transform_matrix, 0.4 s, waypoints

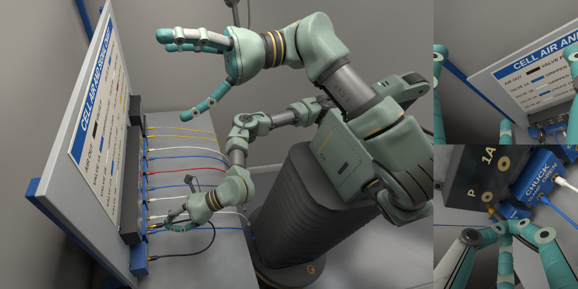R 708 102 1070, 83 0 -56, -56 0 -83, 0, tips 0 -2 146, 6 7 147, -6 4 148. L 655 42 1535, 98 0 -17, 0 -100 0, 142, tips 0 82 147, 71 -41 147, -71 -41 147. Base. Camera 675 392 1732, -20 -64 -74, -97 21 8
right matrix: -0.001 -0.558 0.830 0.708 -1.000 0.001 0.000 0.102 -0.001 -0.830 -0.558 1.070; gripper: 0.000; thumb: 0.000 -0.002 0.146; index: 0.006 0.007 0.147; middle: -0.006 0.004 0.148
left matrix: 0.175 0.000 0.985 0.655 -0.002 -1.000 0.001 0.042 0.985 -0.003 -0.175 1.535; gripper: 0.142; thumb: 0.000 0.082 0.147; index: 0.071 -0.041 0.147; middle: -0.071 -0.041 0.147
base: 0.000 0.000 0.000

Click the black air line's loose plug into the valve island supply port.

right matrix: -0.005 -0.566 0.824 0.708 -1.000 0.004 -0.004 0.102 -0.001 -0.824 -0.566 1.069; gripper: 0.063; thumb: 0.000 0.035 0.113; index: -0.035 -0.020 0.097; middle: 0.037 -0.022 0.095
left matrix: 0.173 0.000 0.985 0.655 -0.004 -1.000 0.001 0.042 0.985 -0.004 -0.173 1.535
